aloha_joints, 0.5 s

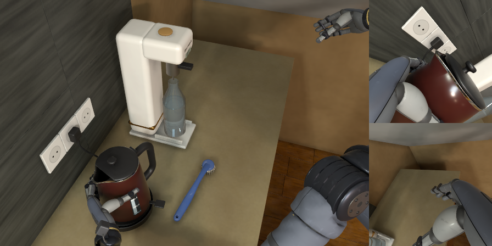R joints 117 42 -77 126 -106 91 -33, 482 -66 425, 42 64 -64, 74 -66 -17, 96, tips 15 -12 123, 21 106 124, 4 106 125, -13 107 122, -28 104 102. L joints -15 43 49 73 123 -60 6, 431 618 152, 65 -76 -5, -76 -65 0, 96, tips 15 18 120, 21 -111 121, 4 -113 122, -12 -115 117, -26 -106 101. Torso joints 771. Camera -131 670 932, 63 -30 -71, -43 -90 0
[-0.260, 0.745, 0.855, 1.269, 2.146, -1.049, 0.106, 1.00, 0.015, 0.018, 0.120, 0.021, -0.111, 0.121, 0.004, -0.113, 0.122, -0.012, -0.115, 0.117, -0.026, -0.106, 0.101, 2.035, 0.736, -1.338, 2.203, -1.857, 1.583, -0.573, 1.00, 0.015, -0.012, 0.123, 0.021, 0.106, 0.124, 0.004, 0.106, 0.125, -0.013, 0.107, 0.122, -0.028, 0.104, 0.102, 0.771]

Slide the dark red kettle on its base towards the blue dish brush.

[-0.305, 0.707, 0.819, 1.394, 2.164, -1.064, 0.128, 1.00, 0.009, -0.005, 0.124, 0.021, -0.093, 0.126, 0.005, -0.102, 0.125, -0.012, -0.111, 0.119, -0.026, -0.105, 0.102, 2.033, 0.743, -1.338, 2.207, -1.858, 1.581, -0.574, 1.00, 0.015, -0.012, 0.123, 0.021, 0.106, 0.124, 0.004, 0.106, 0.125, -0.013, 0.107, 0.122, -0.028, 0.104, 0.102, 0.771]
